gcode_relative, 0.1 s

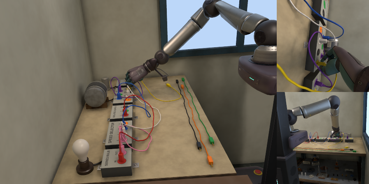R 645 -301 65, 51 -52 -68, 72 69 2, 2, tips 11 34 124, 16 59 125, 6 44 69, -10 41 61, -21 40 55. Base. Camera 600 985 580, 0 -92 -40, -100 3 -8

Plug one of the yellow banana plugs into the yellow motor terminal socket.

G91 G1 X0.9 Y-0.9 Z3.3 A3.0 B1.8 C0.2 S10.2
M100 (index) -0.1 0.9 -0.1
M100 (middle) 0.2 -0.7 0.9
M100 (ring) 0.0 0.2 1.1
M100 (little) 0.2 0.1 1.2
